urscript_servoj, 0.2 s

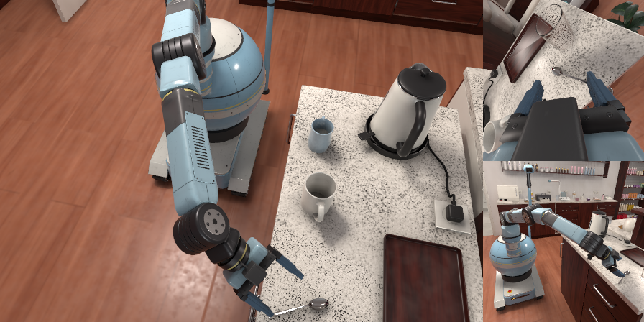R joints -17 69 14 32 37 56 -45, 1059 492 85, 16 76 -63, 79 -48 -38, 87. Camera 1305 465 868, -57 -13 -81, -22 97 0
servoj([-0.2942, 1.1968, 0.2399, 0.5655, 0.6400, 0.9735, -0.7841])
rq_move(19)

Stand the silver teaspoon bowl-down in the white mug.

servoj([-0.3437, 1.1897, 0.1886, 0.5677, 0.5721, 0.9117, -0.8393])
